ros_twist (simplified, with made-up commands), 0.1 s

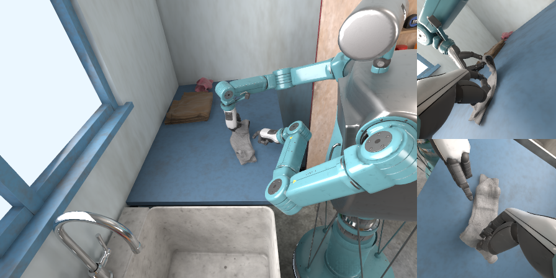R 526 -243 937, -10 -70 -71, 10 70 -71, 4, tips 15 32 126, 21 51 126, 4 52 124. L 393 -143 891, 31 -13 -94, -86 37 -34, 0, tips 33 -78 95, 29 -110 121, 5 -40 64. Base. Camera 248 707 1634, 34 -72 -61, -94 -30 -17

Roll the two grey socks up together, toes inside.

right_twist: {linear: {x: -0.007, y: 0.058, z: 0.001}, angular: {x: -0.19, y: 0.04, z: 0.30}}
right_gripper: {position: 0.000}
right_thumb: {thumb_x: 0.000, thumb_y: 0.000, thumb_z: 0.000}
right_index: {index_x: 0.000, index_y: 0.000, index_z: 0.000}
right_middle: {middle_x: 0.000, middle_y: 0.000, middle_z: 0.000}
left_twist: {linear: {x: -0.018, y: -0.004, z: -0.002}, angular: {x: 0.00, y: 0.00, z: 0.32}}
left_gripper: {position: 0.000}
left_thumb: {thumb_x: 0.000, thumb_y: 0.000, thumb_z: 0.000}
left_index: {index_x: 0.000, index_y: 0.000, index_z: 0.000}
left_middle: {middle_x: 0.000, middle_y: 0.000, middle_z: 0.000}
cmd_vel: {linear: {x: 0.000, y: 0.000}, angular: {z: 0.00}}
